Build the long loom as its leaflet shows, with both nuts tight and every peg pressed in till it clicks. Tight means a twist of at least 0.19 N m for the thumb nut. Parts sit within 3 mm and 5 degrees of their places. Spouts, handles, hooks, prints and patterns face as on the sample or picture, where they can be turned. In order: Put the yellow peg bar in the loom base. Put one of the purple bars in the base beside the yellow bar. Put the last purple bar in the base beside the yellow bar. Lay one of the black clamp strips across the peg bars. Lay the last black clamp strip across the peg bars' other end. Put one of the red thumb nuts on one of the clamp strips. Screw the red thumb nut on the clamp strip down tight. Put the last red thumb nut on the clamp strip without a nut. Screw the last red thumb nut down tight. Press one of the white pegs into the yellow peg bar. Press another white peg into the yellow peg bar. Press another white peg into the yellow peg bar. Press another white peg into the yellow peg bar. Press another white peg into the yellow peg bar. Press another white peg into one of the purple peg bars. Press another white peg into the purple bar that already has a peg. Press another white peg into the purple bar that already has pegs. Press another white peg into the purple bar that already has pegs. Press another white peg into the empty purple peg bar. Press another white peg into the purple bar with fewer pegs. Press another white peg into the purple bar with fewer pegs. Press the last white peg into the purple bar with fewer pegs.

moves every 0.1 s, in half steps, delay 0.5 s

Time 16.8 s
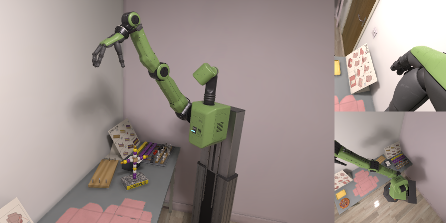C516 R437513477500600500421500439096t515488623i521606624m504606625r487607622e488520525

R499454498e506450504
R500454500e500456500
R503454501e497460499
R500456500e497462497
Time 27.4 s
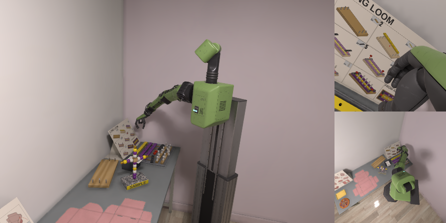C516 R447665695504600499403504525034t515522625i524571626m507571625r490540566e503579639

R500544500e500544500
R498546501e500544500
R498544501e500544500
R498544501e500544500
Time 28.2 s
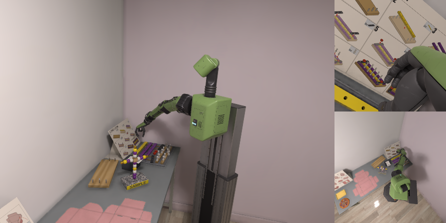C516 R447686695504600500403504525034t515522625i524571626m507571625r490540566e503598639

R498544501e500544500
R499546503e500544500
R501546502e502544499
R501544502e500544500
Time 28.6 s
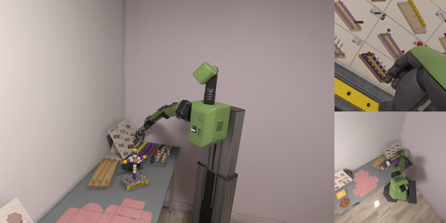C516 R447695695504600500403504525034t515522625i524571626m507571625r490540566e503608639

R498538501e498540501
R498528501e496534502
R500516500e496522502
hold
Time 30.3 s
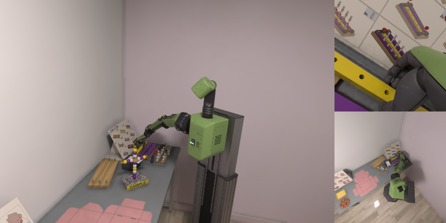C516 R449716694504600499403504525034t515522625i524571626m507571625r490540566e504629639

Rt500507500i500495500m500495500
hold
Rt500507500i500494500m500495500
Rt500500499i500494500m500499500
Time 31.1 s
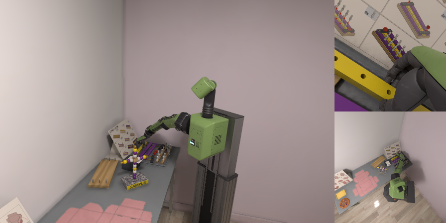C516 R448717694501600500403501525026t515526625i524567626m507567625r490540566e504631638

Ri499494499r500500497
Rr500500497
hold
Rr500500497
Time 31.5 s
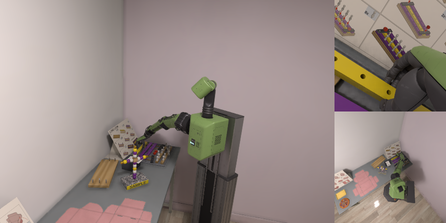C516 R448717694501600500403501525024t515527624i524567625m507567625r490541565e504631638

hold
R500496500
R500490500r500501497e500492500
R500478500e500480500
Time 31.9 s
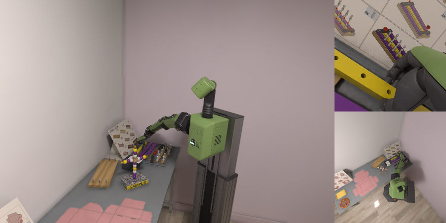C516 R448717694501600500403501525024t515528624i523567625m507567625r490541561e504631638

R502466499e500468500
R502456499r500501499e500460500
R502450499e498456501
R501446497e498454501
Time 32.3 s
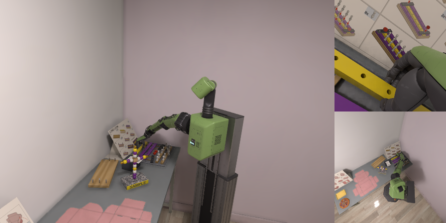C516 R448716695501600500403501525024t515528624i523567625m507567625r490541559e504631638

R501448497e498454501
R501450497e498456501
R501454497e500458500
R501452497e500456500
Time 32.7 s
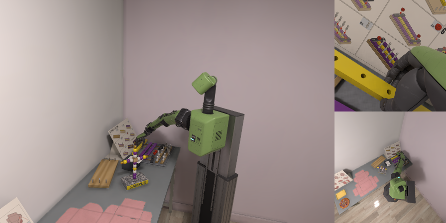C516 R448708695501600499403501525024t515528624i523567625m507567625r490542556e504625638

R503452497e500456500
R501454497e500458500
R501456497e500458500
R503454497e500458500
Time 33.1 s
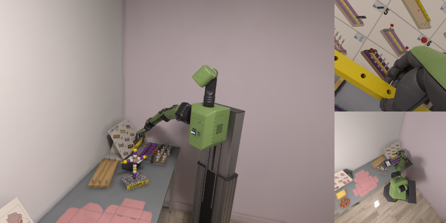C516 R448697695502600499403502525024t515528624i523567625m507567625r490542556e504614639

R503452497e500456500
R501452497e500456500
R501454497e500458500
R501452497e500458500
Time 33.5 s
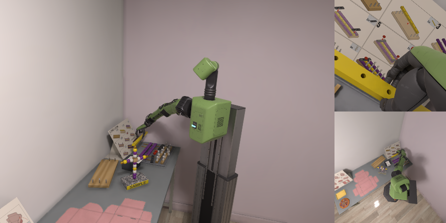C516 R448688695502600499403502525024t515528624i523567625m507567625r490542556e504604639

R501454497e500458500
R501456497e500458500
R501464497e502462499
R502474499e502474499
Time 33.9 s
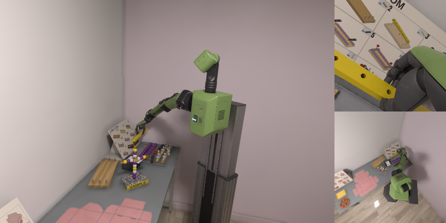C516 R448679695502600499403502525024t515528624i523567625m507567625r490542556e504594639

R502486499t500511497m499494498r500501500e502488499
hold
hold
hold
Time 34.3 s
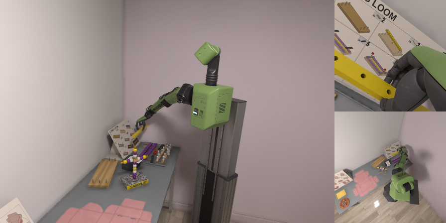C516 R448668695501600499403502525024t515528624i523567625m507567625r490542556e504584638

hold
hold
R493508488500502500500
R485518474499506498500
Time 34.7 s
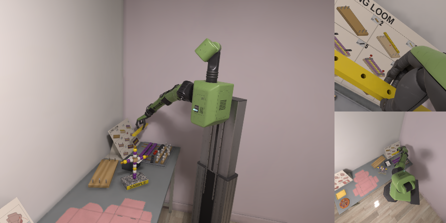C516 R448666694501600500403501525024t514528624i523567625m506567625r490543556e504581638

R474530452498510496500
R471538434500514496500
R472538421500516496500
R479532418499516498500
R488522434500514500500
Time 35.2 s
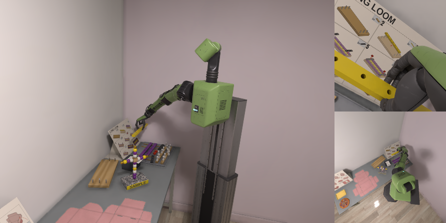C516 R447668693501600499404502526024t514528624i523567625m506567625r490543556e504581638

R494512455501510502500
R498504479
hold
hold
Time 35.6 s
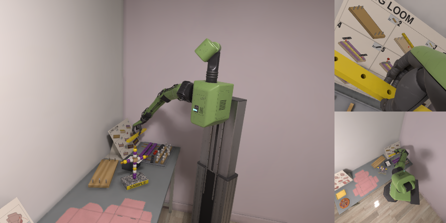C516 R441676678505600498407505536024t514528624i523567625m506567625r490543556e502575639

hold
hold
R499498498
hold
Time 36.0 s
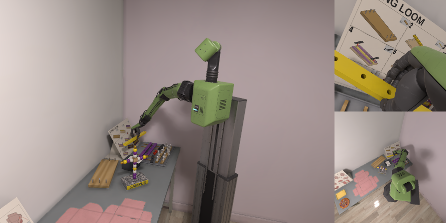C516 R440678670504600499409504542024t514528624i523567625m506567625r490543556e500572639

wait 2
B498500503
B492500514
B484500529
R502498499 B476499544
R502498499 B469498556
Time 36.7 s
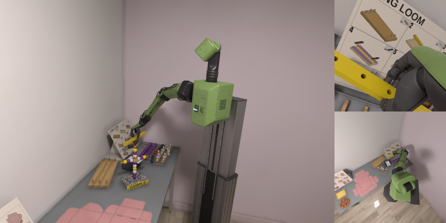C516 R440678670504600498409504542024t514528624i523567625m506567625r490543556e500572639

R499498498 B464498564
B462498568
R500500500 B461497570
B461497570
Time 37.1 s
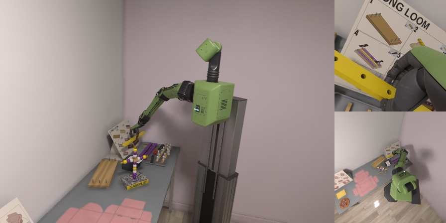C516 R437678666504600499408504538024t514528624i523567625m506567625r490543556e499572639

B464498563
B469498555
Rt501510498 B475499545
R498500500 B483499531
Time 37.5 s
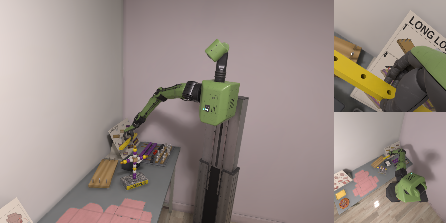C516 R427678649504600499402504520024t514528624i523567625m506567625r490543556e493572633

B491499516
R500500500 B502499505
R500500500 B517499499
B532499500
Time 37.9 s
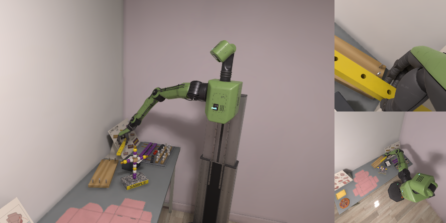C516 R420678629504600500400504500024t514528624i523567625m506567625r490543556e488572627

B544500502
R495498487502500498500 B548500504
B545500503
R502500502 B534500501
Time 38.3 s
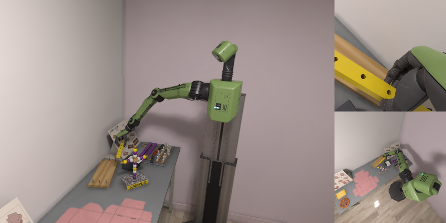C516 R418678623504600500400504494024t514527624i523566625m506566625r490543556e486572624

B517500501
B509500496
B518499484
B534499471
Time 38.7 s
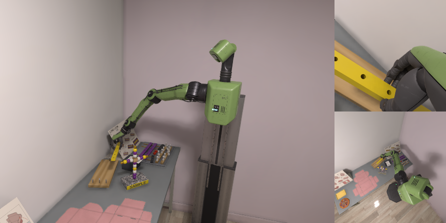C516 R411678607504600500400504494024t514527624i523566625m506566625r490543556e479572609

R497500492 B546498466
B551498464
B548498466
B537499474
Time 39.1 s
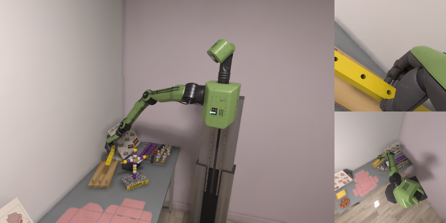C516 R407678597505600501400505494024t514527624i523566625m506566625r490543556e474572599

B521500485
R504498508
R504496502
hold
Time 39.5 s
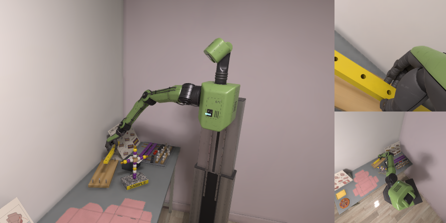C516 R405678600505600500400505505024t514527624i523566625m506566625r490543556e472572594

hold
hold
hold
hold
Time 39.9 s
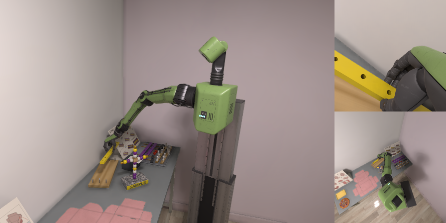C516 R403679599505600500401505510024t514527624i523566625m506566625r490543556e470572590

hold
hold
hold
R490492493500496500500
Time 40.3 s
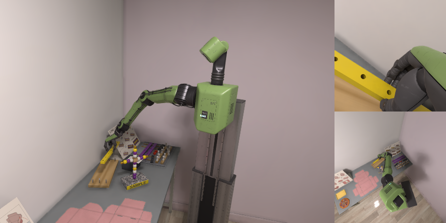C516 R403678599505600500401505510024t514527624i523566625m506566625r490543556e470572590

R479482487500492500500
R465470478500488500500
R458464472498484500500
R465466476498486500500
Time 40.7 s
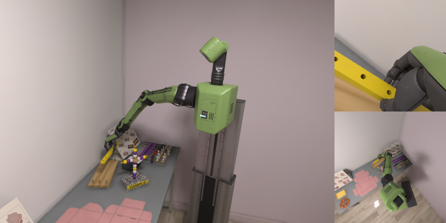C516 R403678600505600500401505510024t514527624i523566625m506566625r490543556e470572590

R477476483500490498500
R489486491
hold
hold
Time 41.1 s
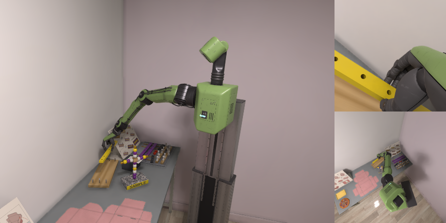C516 R399675597505600500400505504024t514527624i523566625m506566625r490543556e467570589

hold
R500502500
R500512500e502514502
R500526500e502528500
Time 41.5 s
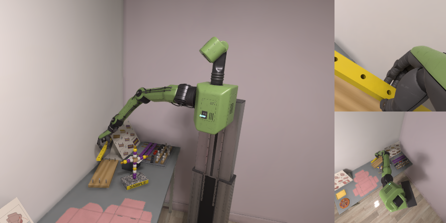C516 R393670593506600500400506496024t514527624i523566625m506566625r490543556e463567585

R500538500e502540502
R498548500e504548504
R498554500e508554506
R498552498e506552504
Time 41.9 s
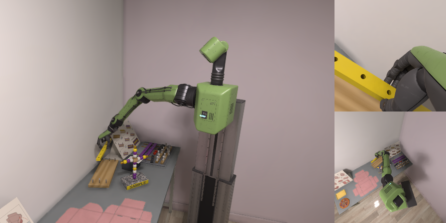C516 R393670593506600500400506496024t514527624i523566625m506566625r490543556e463567585

R498548500e504548502
R498544500e500544500
R496544500e500544500
R496548500e502546502
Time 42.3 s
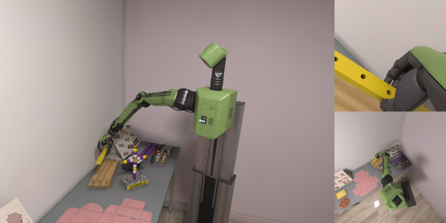C516 R393678593505600500400505497024t514527624i523566625m506566625r490543556e464576586

R498548500e502546502
R498546500e500544500
R496542500e498540498
R496532500e492534494
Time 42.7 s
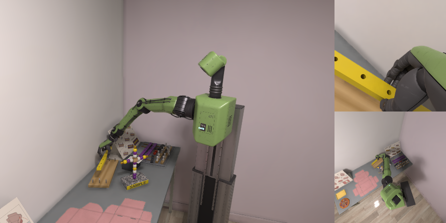C516 R394688593505600500400505497024t514527624i523566625m506566625r490543556e465586586

R498518500e494520496
hold
hold
R504502498500500502500
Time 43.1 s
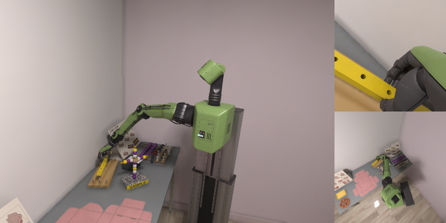C516 R394699593505600500400505497024t514527624i523566625m506566625r490543556e465596586

R502508498498500504500
R500510500498500506500
R500512502500500506500
R502508500500500504500
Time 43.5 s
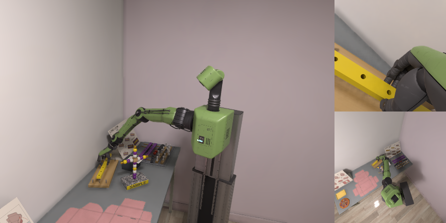C516 R393703593506600500400506496024t514527624i523566625m506566625r490543556e463601585

hold
hold
R500500500
R500510500e500510500
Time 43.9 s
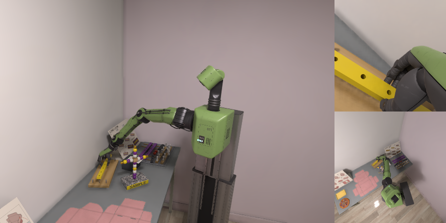C516 R393705593503600499400503497024t514527624i523566625m506566625r490543556e465603587

R500526500e500528500
R500538500e500538500
R500538500e500540500
R500530500e500530500
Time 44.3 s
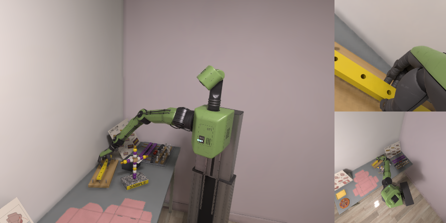C516 R393706593501600499400501496024t514527624i523566625m506566625r490543556e466605587

Rt502513497m500496499
hold
R502498500
hold
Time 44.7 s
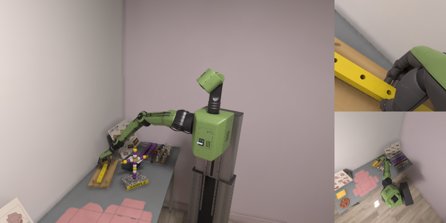C516 R393711593501600499400501497024t514527624i523566625m506566625r490543556e466610587

hold
Rt501508498i500496499m500496499
Rt500502500i500499500m500499500
Rt500499500i500501500m500501500
